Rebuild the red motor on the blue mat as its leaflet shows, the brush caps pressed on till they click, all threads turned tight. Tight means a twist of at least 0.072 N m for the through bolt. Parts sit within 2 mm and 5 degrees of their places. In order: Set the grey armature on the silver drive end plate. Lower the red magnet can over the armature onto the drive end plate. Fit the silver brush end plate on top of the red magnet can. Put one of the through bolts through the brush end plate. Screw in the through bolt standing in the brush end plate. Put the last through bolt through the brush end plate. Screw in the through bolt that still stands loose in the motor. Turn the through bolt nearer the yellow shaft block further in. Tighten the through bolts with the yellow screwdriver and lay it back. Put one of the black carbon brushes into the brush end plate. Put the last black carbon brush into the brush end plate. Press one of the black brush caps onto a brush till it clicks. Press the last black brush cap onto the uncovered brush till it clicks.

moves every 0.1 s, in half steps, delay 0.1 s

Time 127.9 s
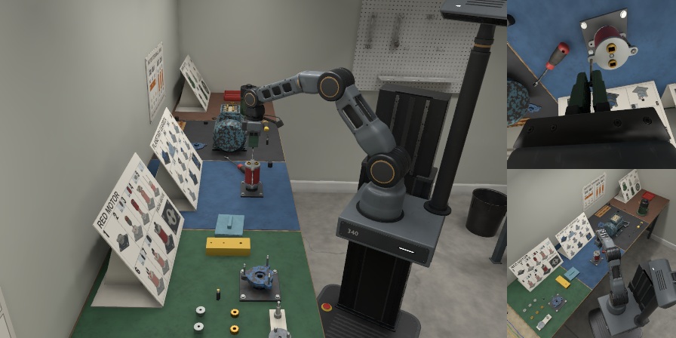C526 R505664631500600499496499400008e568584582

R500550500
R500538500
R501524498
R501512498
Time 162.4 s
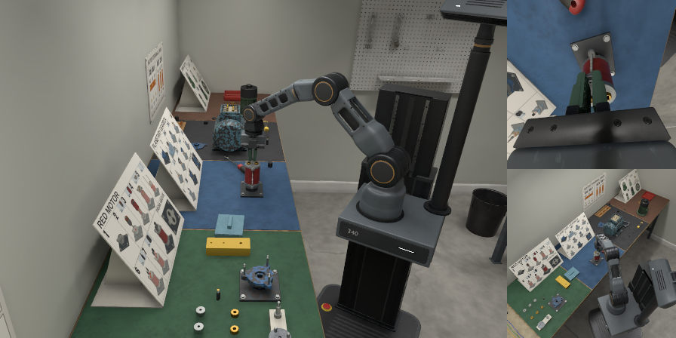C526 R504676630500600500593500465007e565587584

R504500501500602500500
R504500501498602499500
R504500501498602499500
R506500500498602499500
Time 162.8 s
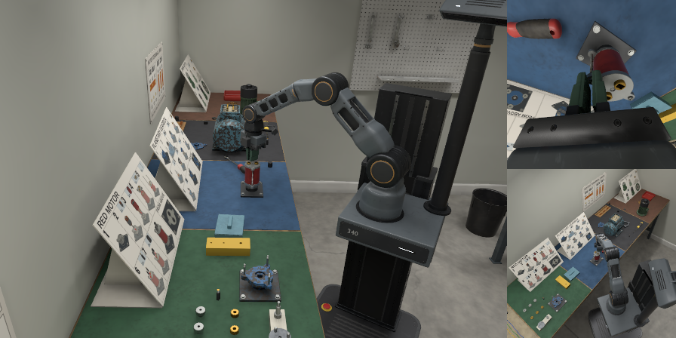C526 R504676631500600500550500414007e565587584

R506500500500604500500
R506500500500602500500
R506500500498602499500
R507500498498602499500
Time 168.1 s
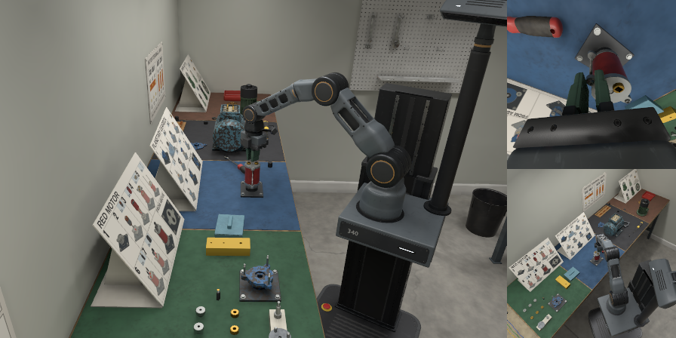C526 R505676631500600500589500454013e565587584

R500498500500400500500
R500498500500398500500
R500500500500414500500
R500500500500456500500
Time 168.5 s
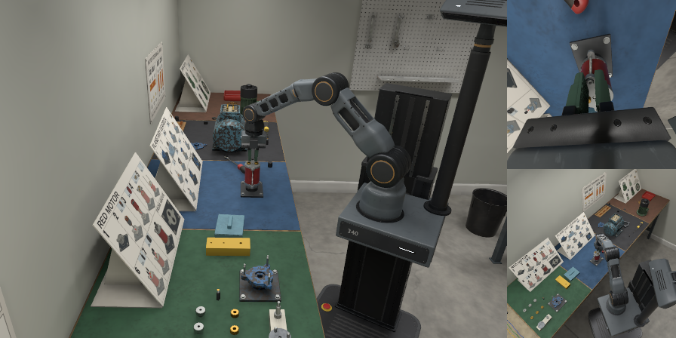C526 R505676631500600500597500525013e565587584

R500500500500488500500
hold
R500500500500500500487
hold
hold
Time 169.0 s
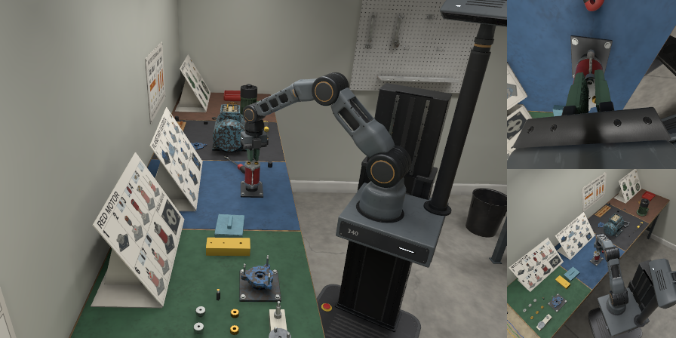C526 R505676631500600500595500530013e565587584

hold
hold
hold
R503500500500516500500
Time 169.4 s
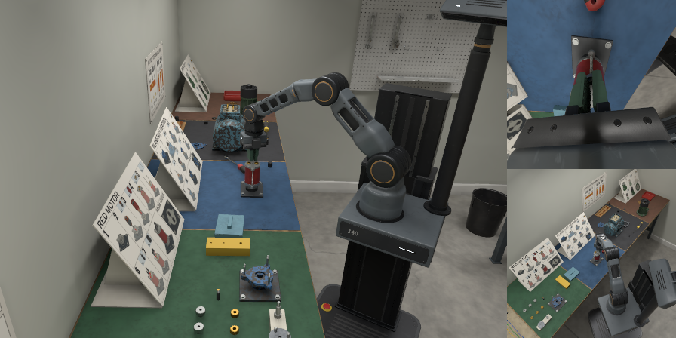C526 R504676631500600500595500530008e565587584

R503500500500556500500
R503500500500590500500
R503500500500602500500
R503500500498602499500
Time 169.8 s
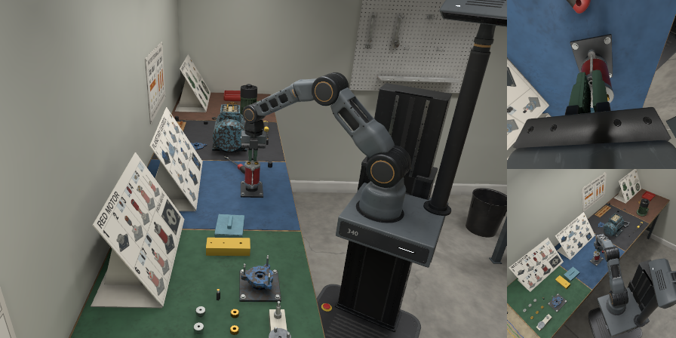C526 R504676631500600500598500483008e565587584

R503500500498602499500
R503500500500602500500
R503500500500602500500
R503500500498602499500
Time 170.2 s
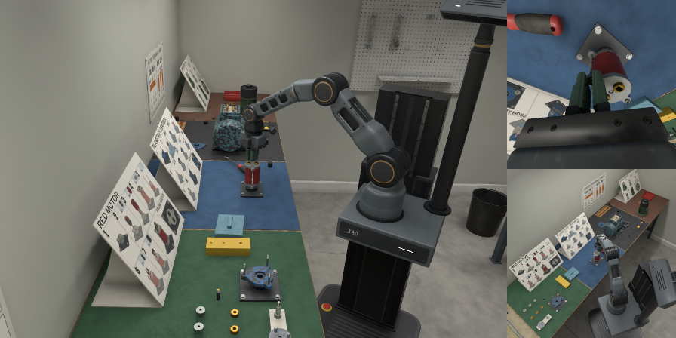C526 R504676631500600500558500419008e565587584

R504500498498602499500
R504500498500602500500
R504500498500602500500
R504500498498602499500
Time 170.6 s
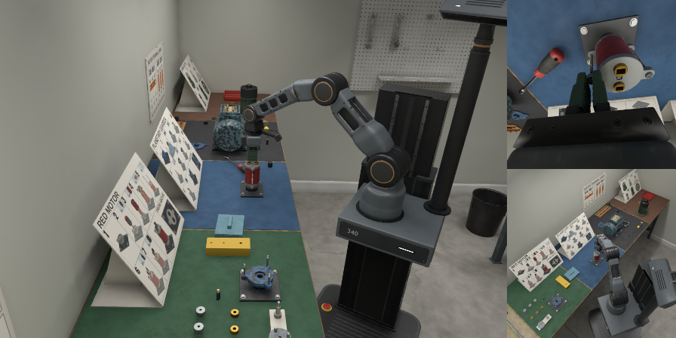C526 R504676631499600500485500401008e565587584

R504500498498602499500
R504500498498604499500
R504500498498602499500
R504500498500602500500
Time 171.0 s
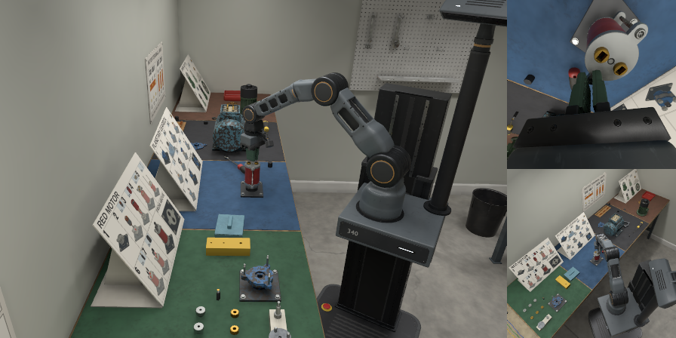C526 R504676631500600500420500440008e565588584

R504500498500602500500
R503500497499602502500
R503498497499604502500
R503498497498604499500
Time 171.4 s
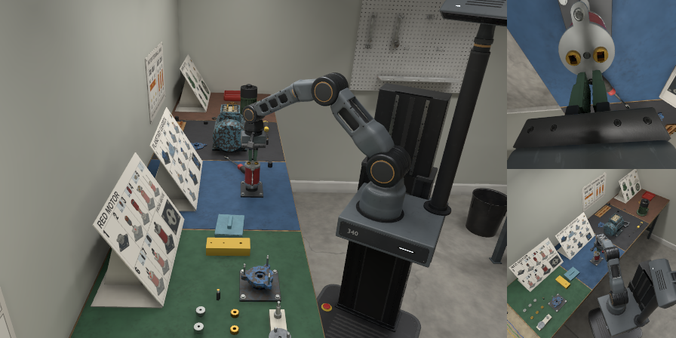C526 R504676631500600500401500513008e565587584

R503498497498602499500
R503498497500602500500
R503498497500602500500
R501498498499602502500
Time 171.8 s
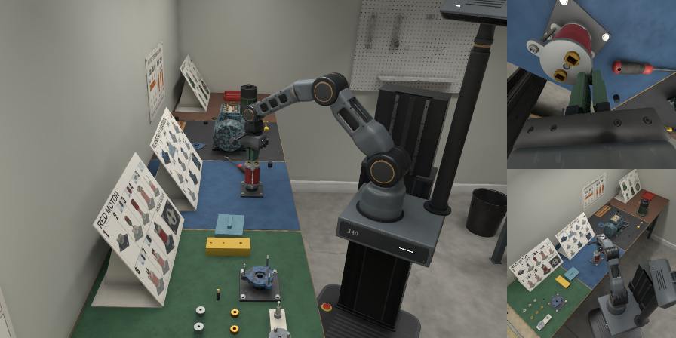C526 R505676631500600500439500579008e565587584

R501498498499602502500
R501498498500602500500
R501498498500600500500
R501498498500584500500
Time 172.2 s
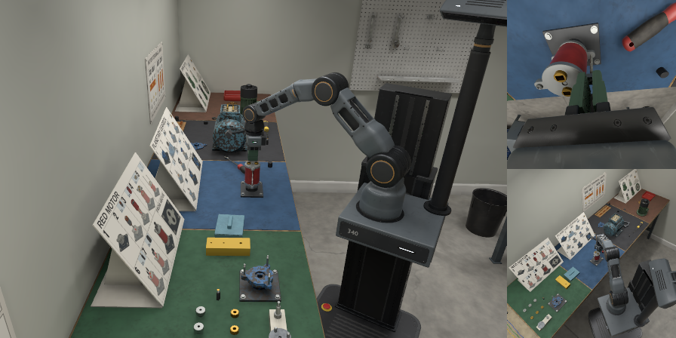C526 R505676631500600500512500599008e565587584

R501498498500546500500
hold
hold
R501498498500500500510
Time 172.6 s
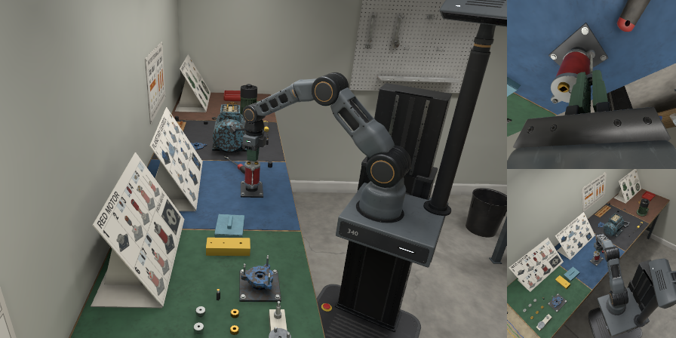C526 R505676631500600500541500591008e565587584

R501498498500500500506
hold
hold
R500500500500496500500
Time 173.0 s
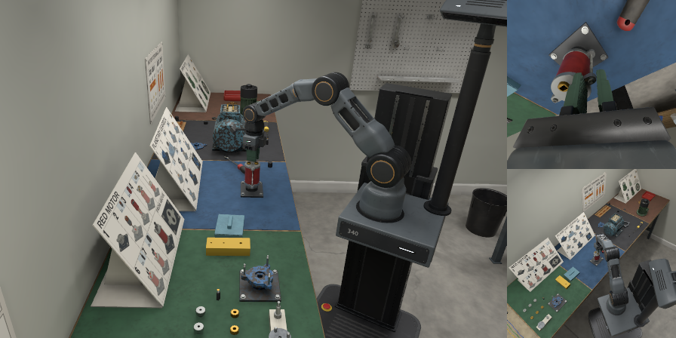C526 R505676631500600500542500591015e565587584

R500500500500462500500
R500500500500420500500
R500500500500400500500
R500500500501396498500
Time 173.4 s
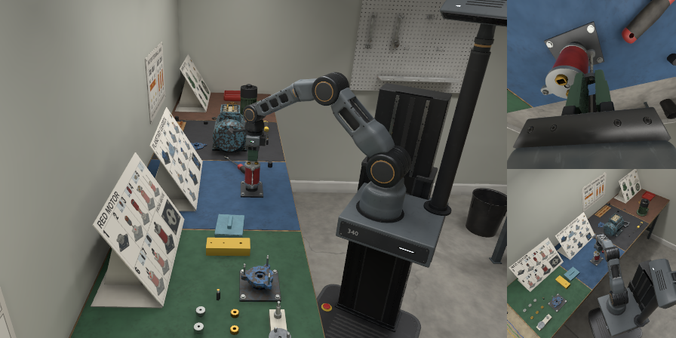C526 R505676631500600500493500600014e565587584

R500500500501396498500
R500500500500394500500
R500500500500394500500
R500500500500396500500
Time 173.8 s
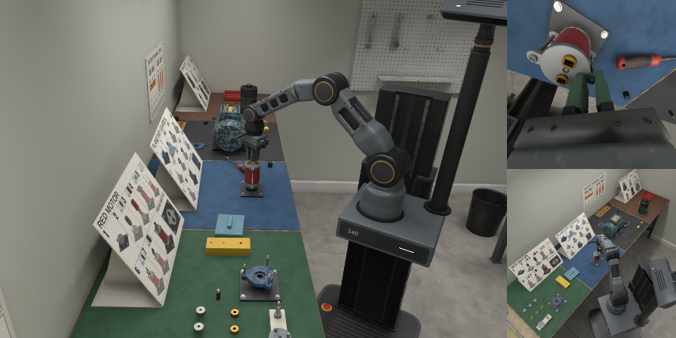C526 R505676631500600500417500555014e565587584

R500500500498396499500
R500500500498396499500
R500500500500396500500
R500500500500394500500
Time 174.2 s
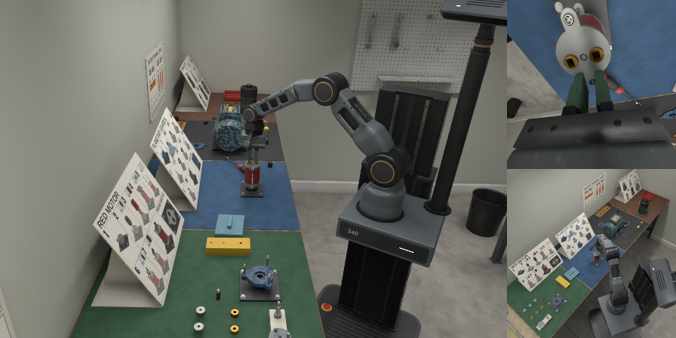C526 R505676631500600499401500489014e565587584

R500500500500394500500
R500500500500396500500
R500500500500396500500
R500500500500398500500
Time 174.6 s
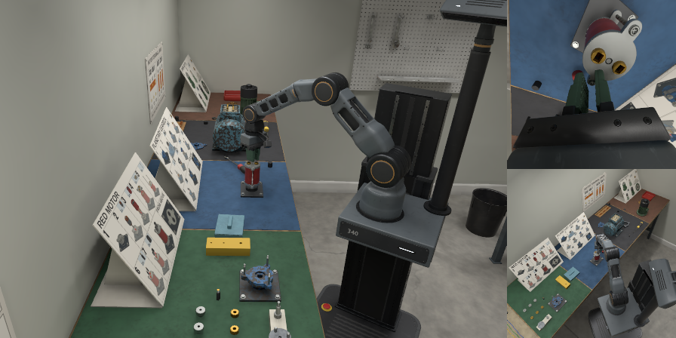C526 R505676631500600499440500420014e565587584

R500500500500430500500
hold
R500498500500496500500
R500498500500500500486
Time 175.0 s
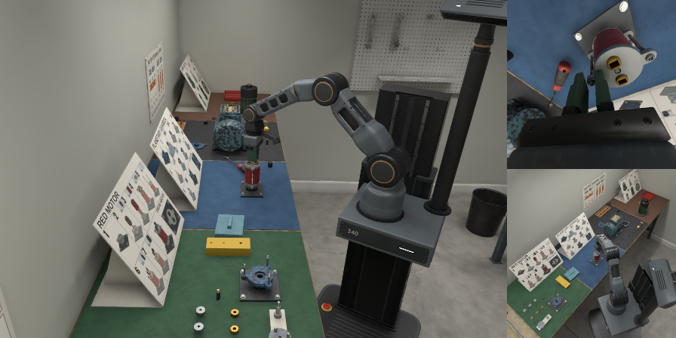C526 R505676631500600499467499406014e565587584

hold
hold
hold
hold
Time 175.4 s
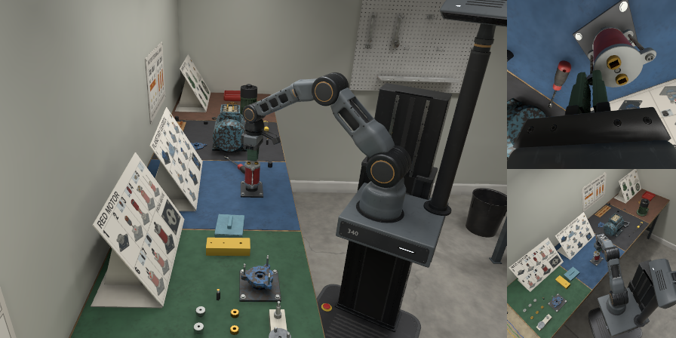C526 R505676631500600499467499406007e565587584

hold
R500502500500544500500
R500502500500590500500
R500502500500604500500
R500502500500604500500
